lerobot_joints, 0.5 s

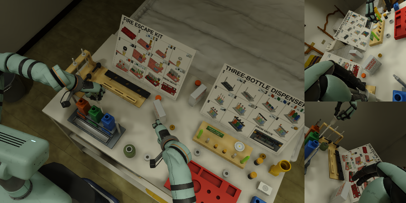R joints 56 94 -24 116 129 -63 7, 490 -251 263, 14 16 -98, 63 75 21, 60, tips 12 3 104, 20 75 106, 5 75 105. L joints 115 62 -68 115 112 -82 67, 479 37 298, 2 1 -100, -76 64 -1, 4, tips 14 -29 104, 20 -45 105, 5 -46 105. Torso joints 171. Base. Camera 203 -406 1192, 38 25 -89, 54 -84 0
{"right_j1.pos": 56.5, "right_j2.pos": 94.2, "right_j3.pos": -23.6, "right_j4.pos": 116.2, "right_j5.pos": 129.2, "right_j6.pos": -63.2, "right_j7.pos": 7.0, "right_grip.pos": 75, "right_thumb_x.pos": 12.4, "right_thumb_y.pos": 2.7, "right_thumb_z.pos": 104.3, "right_index_x.pos": 20.3, "right_index_y.pos": 75.5, "right_index_z.pos": 105.6, "right_middle_x.pos": 5.5, "right_middle_y.pos": 75.4, "right_middle_z.pos": 105.0, "left_j1.pos": 114.5, "left_j2.pos": 61.8, "left_j3.pos": -67.9, "left_j4.pos": 114.8, "left_j5.pos": 112.4, "left_j6.pos": -81.7, "left_j7.pos": 67.4, "left_grip.pos": 5, "left_thumb_x.pos": 14.1, "left_thumb_y.pos": -29.0, "left_thumb_z.pos": 104.1, "left_index_x.pos": 20.4, "left_index_y.pos": -44.9, "left_index_z.pos": 105.4, "left_middle_x.pos": 5.2, "left_middle_y.pos": -46.4, "left_middle_z.pos": 105.2, "t1.pos": 170.9, "forward.pos": 0.0, "left.pos": 0.0, "turn_left.pos": 0.0}

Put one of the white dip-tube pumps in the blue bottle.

{"right_j1.pos": 56.3, "right_j2.pos": 94.3, "right_j3.pos": -23.5, "right_j4.pos": 116.2, "right_j5.pos": 129.3, "right_j6.pos": -63.0, "right_j7.pos": 6.8, "right_grip.pos": 75, "right_thumb_x.pos": 12.8, "right_thumb_y.pos": 2.2, "right_thumb_z.pos": 104.4, "right_index_x.pos": 20.3, "right_index_y.pos": 75.6, "right_index_z.pos": 105.6, "right_middle_x.pos": 5.5, "right_middle_y.pos": 76.0, "right_middle_z.pos": 105.0, "left_j1.pos": 114.0, "left_j2.pos": 57.8, "left_j3.pos": -67.6, "left_j4.pos": 114.2, "left_j5.pos": 110.5, "left_j6.pos": -80.1, "left_j7.pos": 66.0, "left_grip.pos": 0, "left_thumb_x.pos": 14.0, "left_thumb_y.pos": -39.5, "left_thumb_z.pos": 101.1, "left_index_x.pos": 18.7, "left_index_y.pos": -40.0, "left_index_z.pos": 103.3, "left_middle_x.pos": 4.9, "left_middle_y.pos": -40.4, "left_middle_z.pos": 102.2, "t1.pos": 170.9, "forward.pos": 0.0, "left.pos": 0.0, "turn_left.pos": 0.0}
